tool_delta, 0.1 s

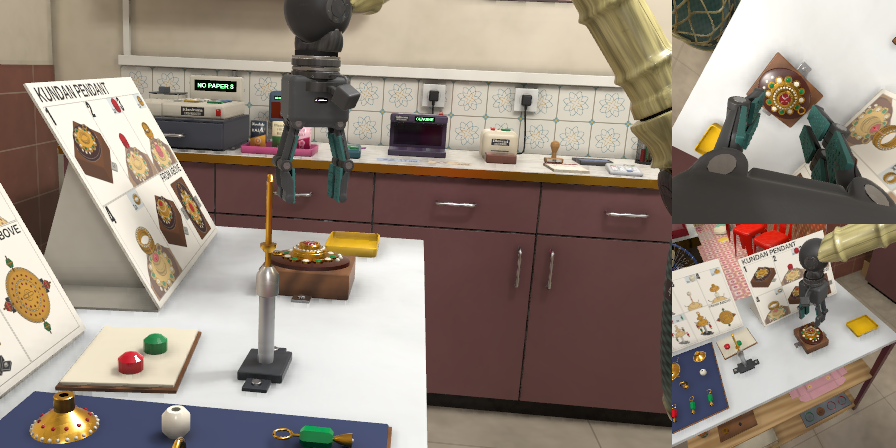R -25 164 966, 0 100 0, -95 0 -31, 58. Camera 1152, 1 21 98, 100 -4 0

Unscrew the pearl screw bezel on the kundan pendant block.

R507506531499501527500
